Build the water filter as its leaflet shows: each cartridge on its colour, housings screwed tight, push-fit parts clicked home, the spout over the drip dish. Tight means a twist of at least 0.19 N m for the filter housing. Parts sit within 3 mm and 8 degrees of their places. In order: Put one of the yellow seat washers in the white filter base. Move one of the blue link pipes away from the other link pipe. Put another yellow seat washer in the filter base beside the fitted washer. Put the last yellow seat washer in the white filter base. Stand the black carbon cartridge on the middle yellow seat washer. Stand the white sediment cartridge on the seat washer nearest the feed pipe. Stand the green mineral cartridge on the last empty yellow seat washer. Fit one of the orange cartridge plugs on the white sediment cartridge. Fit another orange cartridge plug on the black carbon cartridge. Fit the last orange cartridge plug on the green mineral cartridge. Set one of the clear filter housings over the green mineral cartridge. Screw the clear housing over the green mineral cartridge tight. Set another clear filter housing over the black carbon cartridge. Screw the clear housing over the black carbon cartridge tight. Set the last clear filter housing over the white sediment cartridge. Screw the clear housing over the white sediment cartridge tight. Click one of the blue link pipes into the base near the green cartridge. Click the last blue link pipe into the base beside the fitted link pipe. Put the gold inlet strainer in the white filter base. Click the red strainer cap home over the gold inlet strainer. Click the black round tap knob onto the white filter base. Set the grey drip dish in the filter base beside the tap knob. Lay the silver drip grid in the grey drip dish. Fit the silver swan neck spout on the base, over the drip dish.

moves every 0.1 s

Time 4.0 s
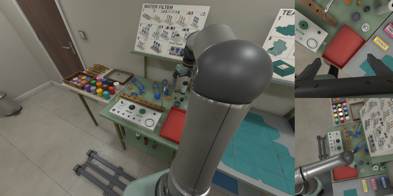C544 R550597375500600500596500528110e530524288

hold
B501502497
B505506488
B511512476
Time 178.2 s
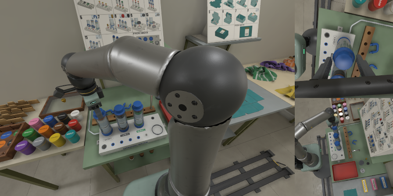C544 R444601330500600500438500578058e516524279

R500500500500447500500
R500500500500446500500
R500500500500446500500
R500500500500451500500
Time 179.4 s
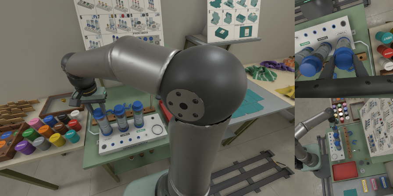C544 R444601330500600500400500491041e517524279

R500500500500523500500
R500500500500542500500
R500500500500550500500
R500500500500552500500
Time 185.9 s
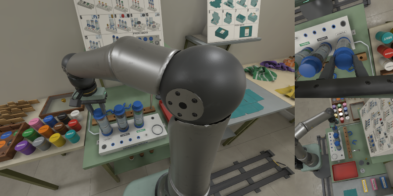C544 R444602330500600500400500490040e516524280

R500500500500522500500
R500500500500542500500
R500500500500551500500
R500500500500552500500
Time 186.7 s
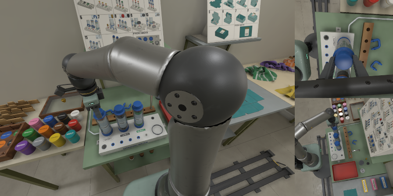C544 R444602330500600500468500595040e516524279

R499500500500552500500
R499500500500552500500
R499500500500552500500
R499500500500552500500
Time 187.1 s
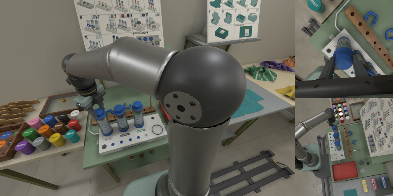C544 R444602330500600500545500589040e516524279

R499500500500552500500
R500500500500552500500
R500500501500552500500
R500500501500552500500
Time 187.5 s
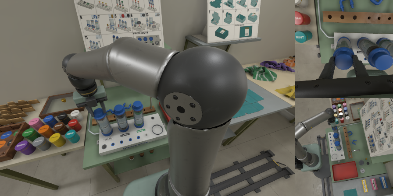C544 R445602330500600500595500530040e516524278

R500500501500552499500
R500500501500553499500
R500500501500552499500
R500500501500552499500
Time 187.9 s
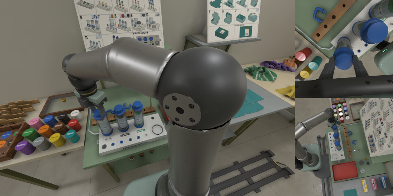C544 R444602330500600500588500453040e516524278

R500500500500552499500
R500500500500552499500
R500500500500553499500
R500500500500549500500
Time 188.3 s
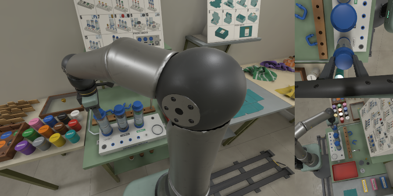C544 R444602330500600500527500404040e515524278

R500500500500530500500
hold
hold
hold
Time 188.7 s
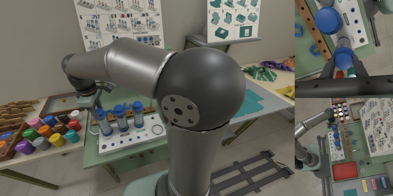C544 R444602330500600500501500400040e515524278

R500500500500500500518
hold
hold
hold
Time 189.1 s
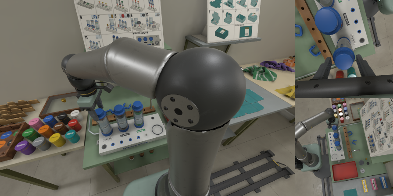C544 R444602330500600500501500400058e515524278

R500500500500488500500
R500500500500467500500
R500500500500452500500
R500500500500448500500
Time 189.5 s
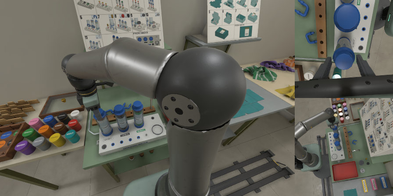C544 R444602330500600500552500415058e515524278

R500500500500448500500
R500500500499448500500
R500500500499448500500
R500500500500447500500
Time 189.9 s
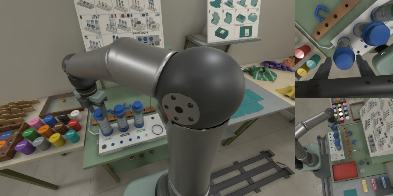C544 R444602330500600500598500478058e515524278

R501500500500447500500
R500500500500447500500
R500500500500448500500
R500500500500448500500
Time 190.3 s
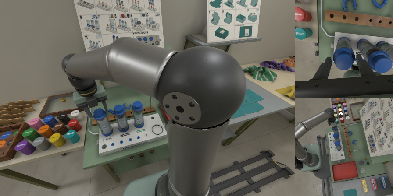C544 R444602330500600500583500555058e516524278

R500500500500448500500
R500500500500447500500
R500500500500447500500
R500500500500448500500
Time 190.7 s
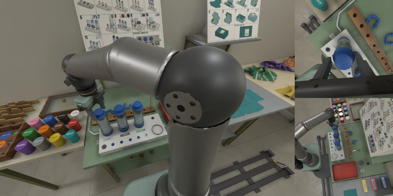C544 R444602330500600500517500598058e516524279

R500500500500448500500
R500500500500447500500
R500500500500448500500
R500500500500448500500
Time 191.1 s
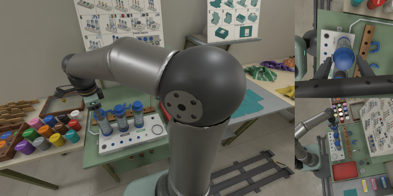C544 R444602330500600500441500581058e516524279

R500500500500447500500
R500500500500447500500
R500500500500448500500
R500500500500448500500
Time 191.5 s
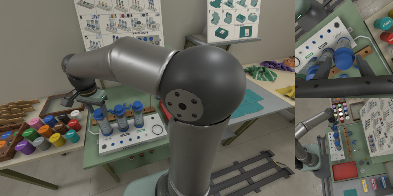C544 R444602330500600500401500513058e516524279

R500500500500448500500
R500500500500447500500
R501500501500459500500
R500500500500481500500
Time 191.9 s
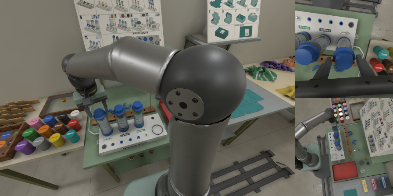C544 R444602330500600500414500449058e517524280

hold
hold
R500500500500500500478
hold
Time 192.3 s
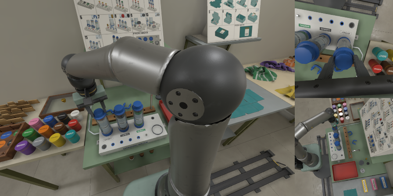C544 R444602330500600500414500448040e517524280

hold
hold
R500500500500512500500
R500500500500533500500
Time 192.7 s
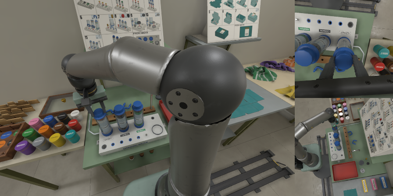C544 R444602330500600500408500461040e517524280

R500500500500547500500
R500500500500551500500
R500500500500551500500
R500500500500551500500
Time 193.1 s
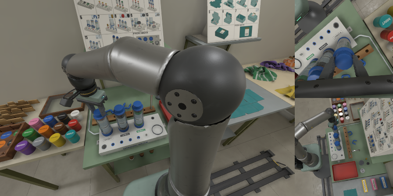C544 R444602330500600500407500537040e516524279

R500500500500552500500
R500500500500552500500
R500500500500552500500
R500500500500552500500
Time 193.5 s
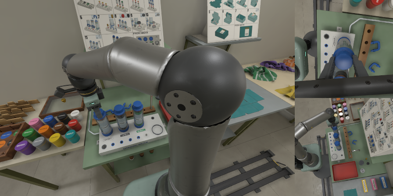C544 R445602330500600500461500592040e516524279

R500500500500551500500
R500500500500551500500
R500500500500552500500
R500500500500552500500
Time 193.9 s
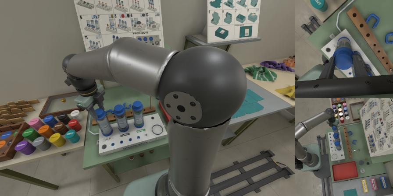C544 R444602330500600500538500592040e516524279

R500500500500551499500
R500500500500551499500
R500500500500552499500
R500500500500552499500
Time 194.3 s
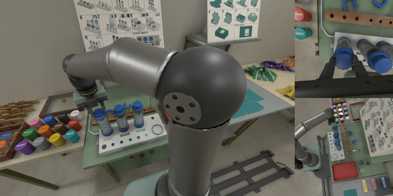C544 R444602330500600500593500538040e516524278

R500500500500551499500
R500500500500551499500
R500500500500552499500
R500500500500551499500
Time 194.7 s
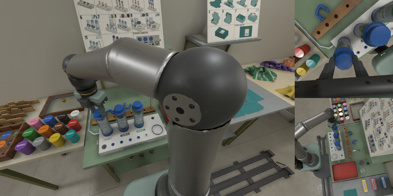C544 R444602330499600500592500461040e516524278

R500500500500548499500
R500500500500542499500
R500500500500535499500
R500500501500530500500
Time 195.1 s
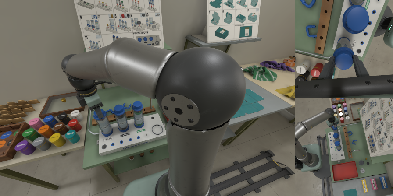C544 R444602330500600500557500418042e515524278

R500500500500522500500
R500500500500511500500
hold
hold
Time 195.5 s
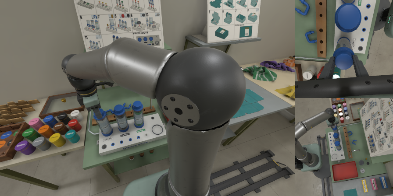C544 R444602330500600500546500411041e515524278

R500500500500502500513
hold
hold
hold
